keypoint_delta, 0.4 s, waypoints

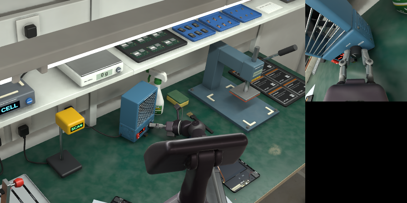R 122 1222 1464, -91 26 32, 40 68 61, 25. Camera 1260, 6 60 80, 100 -10 0

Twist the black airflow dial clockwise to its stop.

R499500499494491490507510510
